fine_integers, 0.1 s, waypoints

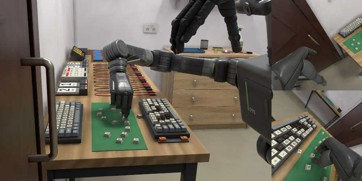R 552 -120 30, 0 0 -100, -13 99 0, 9, tips 15 29 125, 15 64 126, 7 44 74, -10 40 66, -21 39 59. L 462 299 320, 0 0 -100, -100 0 0, 96, tips 15 12 123, 21 -106 124, 4 -106 125, -13 -107 122, -28 -104 102. Base. Camera 678 793 387, -17 -94 -29, -99 16 4
55158,-11996,2954,-1987,31311,22,948,1479,2950,12470,1514,6396,12605,665,4399,7427,-986,3998,6619,-2109,3935,5948,46189,29919,31980,22201,-22193,-17,9600,1506,1200,12308,2108,-10565,12424,400,-10618,12530,-1252,-10691,12154,-2813,-10437,10222,0,0,0

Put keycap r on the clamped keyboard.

55056,-12052,1641,-1888,31322,-57,59,1479,3550,12470,1614,5696,12605,655,4407,7281,-991,3996,6565,-2150,3940,5835,46177,29897,31975,22208,-22202,-16,9600,1506,1200,12308,2108,-10564,12424,400,-10618,12530,-1252,-10691,12154,-2813,-10437,10222,12,17,3
